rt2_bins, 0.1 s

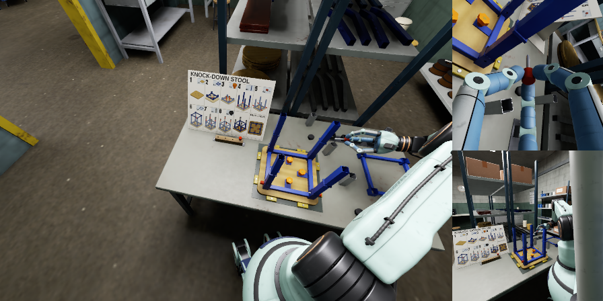R 357 -416 200, 58 72 -38, 81 -47 35, 12, tips 0 -13 147, 13 8 147, -11 7 146. Base. Camera 42 195 783, 54 -12 -84, -21 -98 0

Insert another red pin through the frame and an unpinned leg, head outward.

0 128 130 109 136 126 129 255 128 128 128 128 128 128 128 128 128 128 128 128
